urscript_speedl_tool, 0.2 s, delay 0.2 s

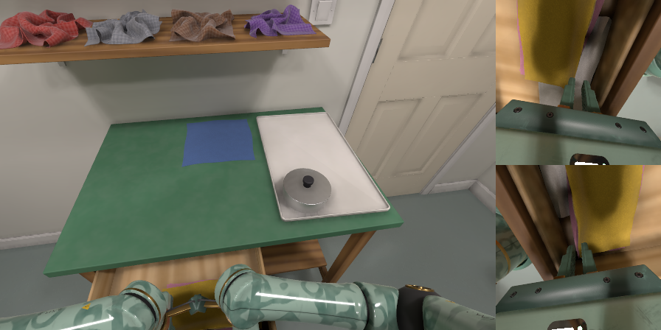R -8 625 116, 0 100 -1, -14 1 99, 14. L -174 627 94, 1 100 1, 15 1 -99, 14. Base. Head -8 45. Camera 1374, 0 71 71, 100 0 0

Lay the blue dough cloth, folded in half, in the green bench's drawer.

speedl(in_tool([0.022, 0.079, -0.086, 0.00, 0.00, 0.00]), a=5) # right
rq_move(224) # right
speedl(in_tool([-0.024, -0.077, -0.081, 0.00, 0.00, 0.00]), a=5) # left
rq_move(222) # left
set_base([0.000, 0.000, 0.00])
set_head([0.00, 0.00])
